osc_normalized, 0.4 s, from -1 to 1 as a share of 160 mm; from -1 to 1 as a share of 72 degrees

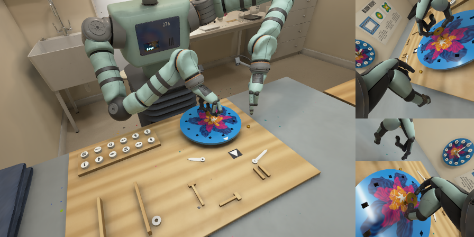R 461 37 68, 0 0 -100, 94 34 0, 15, tips 14 20 91, 14 57 92, 6 37 54. L 490 192 68, 0 0 -100, -77 64 0, 48, tips 13 2 103, 12 -80 105, 5 -37 62. Base. Camera 915 -239 480, -74 25 -62, 40 91 -10

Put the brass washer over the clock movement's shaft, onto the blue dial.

[0.009, -0.011, -0.065, 0.000, 0.000, 0.000, 1.00, 0.000, 0.000, 0.000, 0.000, 0.000, 0.000, 0.000, 0.000, 0.000, 0.000, 0.000, 0.000, 0.000, 0.000, 0.000, -0.19, 0.000, 0.000, 0.000, 0.000, 0.000, 0.000, 0.000, 0.000, 0.000, 0.000, 0.000, 0.000]
